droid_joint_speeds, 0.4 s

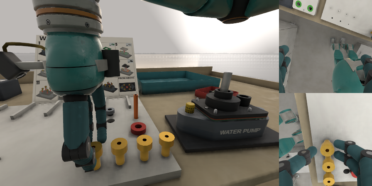R joints 91 44 -71 120 89 -90 111, 347 -51 60, -1 0 -100, 96 -29 -1, 30, tips 0 -24 146, 12 23 147, -12 23 146. L joints 138 85 -83 101 -51 114 -37, 344 275 398, 0 0 -100, 0 -100 0, 126, tips 0 75 145, 12 -74 147, -12 -74 147. Torso joints 473. Base. Head -29 18. Camera 190 -45 188, 83 -45 -31, -48 -88 0

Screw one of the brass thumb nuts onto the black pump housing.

[0.00, 0.00, 0.00, 0.00, 0.00, 0.00, 0.00, 0.84, 0.000, 0.014, -0.001, 0.000, -0.013, 0.000, 0.000, -0.014, -0.001, 0.00, 0.00, 0.00, 0.00, 0.00, 0.00, 0.00, 0.00, 0.000, 0.000, 0.000, 0.000, 0.000, 0.000, 0.000, 0.000, 0.000, 0.000, 0.000, 0.000, 0.000, 0.00, 0.00]
